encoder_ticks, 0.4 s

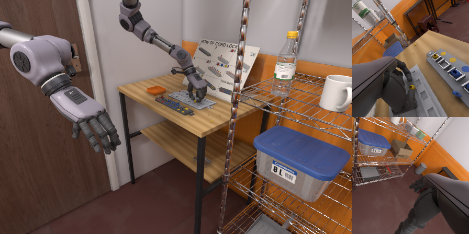R joints -58 0 137 0 -42 0, 167 -271 969, 0 0 -100, 100 0 0, 96, tips 15 -12 123, 26 105 124, 5 106 125, -16 106 122, -40 102 103. L joints -33 31 98 57 -33 -44, 248 385 818, 1 0 -100, -87 50 0, 9, tips 15 -30 108, 22 -64 109, 5 -43 74, -11 -40 66, -27 -38 59. Torso joints 638. Base. Camera 524 -649 1273, -31 83 -45, 94 34 -1
1390,2047,3608,2048,1567,2048,96,15,-12,123,26,105,124,5,106,125,-16,106,122,-40,102,103,1673,2402,3167,2692,1677,1543,9,15,-30,108,22,-64,109,5,-43,74,-11,-40,66,-27,-38,59,638,0,0,2048

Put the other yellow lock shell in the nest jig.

1390,2047,3608,2048,1567,2048,96,15,-12,123,26,105,124,5,106,125,-16,106,122,-40,102,103,1673,2403,3167,2692,1677,1543,0,15,-35,108,22,-56,109,5,-44,73,-11,-40,66,-27,-38,59,638,0,0,2048
